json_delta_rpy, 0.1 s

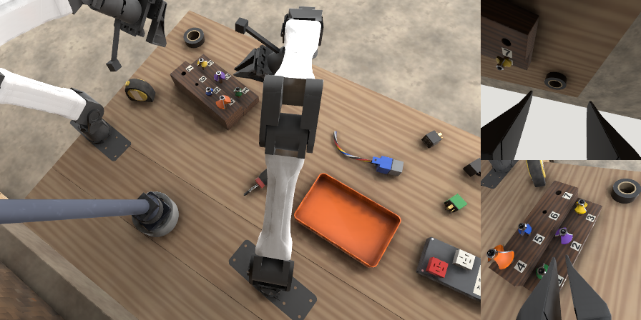R 397 66 91, -36 62 -70, 84 54 4, 14. L 327 300 123, 55 1 -84, -10 99 -5, 75. Camera 42 -332 775, 23 32 -92, 64 -76 -10

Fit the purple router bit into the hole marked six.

{"right": {"position": {"x": -0.5, "y": 0.8, "z": -0.1}}}
